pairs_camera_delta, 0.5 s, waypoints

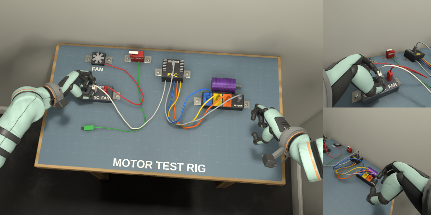R 219 47 846, -39 24 89, -1 -97 25, 16, tips 14 19 91, 14 59 92, 5 36 62. L -190 -56 1004, 72 26 64, -7 95 -31, 5, tips 15 -26 90, 15 -48 92, 5 -38 53. Base. Camera 979, -1 -31 -95

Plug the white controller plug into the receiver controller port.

R: position x=+0 y=+0 z=+0 grip=+1 thumb thumb_x=+0 thumb_y=+0 thumb_z=+0 index index_x=+0 index_y=+0 index_z=+0 middle middle_x=+0 middle_y=+0 middle_z=+0 | L: position x=+0 y=+2 z=+6 grip=-5 thumb thumb_x=+0 thumb_y=-4 thumb_z=-1 index index_x=+0 index_y=+5 index_z=-3 middle middle_x=+0 middle_y=+0 middle_z=+0 | base forward=+0 left=+0 turn_left=+0.0
